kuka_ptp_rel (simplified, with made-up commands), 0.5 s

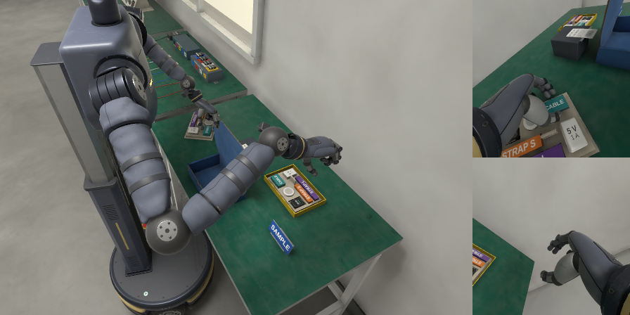R joints 18 57 -16 116 36 -53 18, 579 -331 1133, 41 -8 -91, 89 27 38, 48, tips 15 15 125, 23 78 125, 6 78 126, -10 40 66, -21 39 60. L joints -13 66 -38 104 82 -13 -11, 318 276 839, -13 -35 -93, -93 36 0, 39, tips 15 -20 124, 24 -74 126, 7 -74 126, -10 -40 66, -22 -39 60. Torso joints 859. Base. Camera 205 -879 1753, 15 70 -69, 98 -21 1

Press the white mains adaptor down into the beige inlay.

R: PTP_REL {A1 -0.04, A2 0.12, A3 0.12, A4 0.20, A5 0.07, A6 -0.11, A7 0.09}
R: GRIP(48.8)
L: PTP_REL {A1 -10.53, A2 1.94, A3 8.30, A4 3.17, A5 25.87, A6 3.67, A7 -28.66}
L: GRIP(39.5)
SET_torso({t1 -0.8})
